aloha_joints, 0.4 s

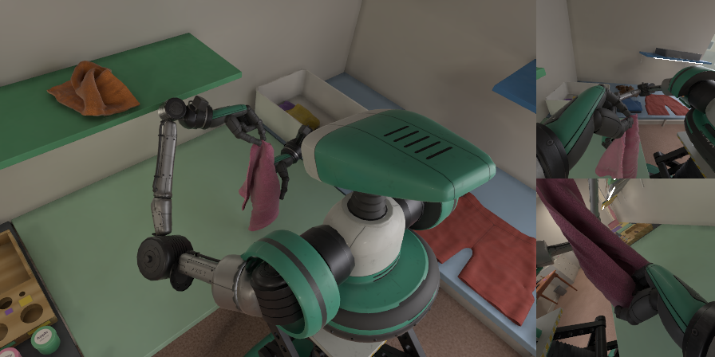R joints 42 53 -44 110 126 -64 1, 357 -45 151, -73 57 -39, 61 79 0, 23, tips 15 20 124, 15 74 125, 7 43 74, -9 41 66, -21 39 59. L joints 70 23 -32 94 120 -91 5, 389 -4 359, -69 -35 -64, -23 94 -27, 0, tips 17 -40 123, 17 -56 124, 6 -45 63, -10 -43 56, -22 -42 51. Torso joints 214. Base. Camera -160 515 1015, 48 -50 -72, -65 -76 9
[1.218, 0.396, -0.556, 1.643, 2.097, -1.589, 0.093, 0.00, 0.017, -0.040, 0.123, 0.017, -0.056, 0.124, 0.006, -0.045, 0.063, -0.010, -0.043, 0.056, -0.022, -0.042, 0.051, 0.726, 0.923, -0.772, 1.915, 2.206, -1.122, 0.013, 0.24, 0.015, 0.020, 0.124, 0.015, 0.074, 0.125, 0.007, 0.043, 0.074, -0.009, 0.041, 0.066, -0.021, 0.039, 0.059, 0.214, 0.000, 0.000, 0.000]

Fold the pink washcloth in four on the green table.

[1.219, 0.396, -0.557, 1.643, 2.098, -1.589, 0.095, 0.00, 0.017, -0.053, 0.118, 0.019, -0.043, 0.119, 0.006, -0.045, 0.063, -0.010, -0.044, 0.056, -0.021, -0.042, 0.051, 0.773, 0.880, -0.783, 1.845, 2.213, -1.223, -0.019, 0.24, 0.015, 0.020, 0.124, 0.015, 0.074, 0.125, 0.007, 0.043, 0.073, -0.009, 0.040, 0.065, -0.021, 0.039, 0.059, 0.214, 0.000, 0.000, 0.000]
